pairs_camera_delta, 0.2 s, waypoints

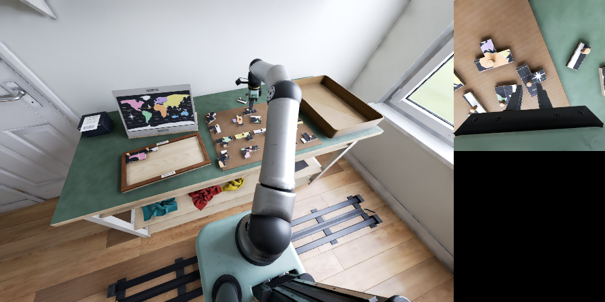R 145 -271 912, 0 59 80, 7 -80 59, 28. Base. Camera 631, 0 -59 -80

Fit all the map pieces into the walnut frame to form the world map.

position x=+0 y=+9 z=+11
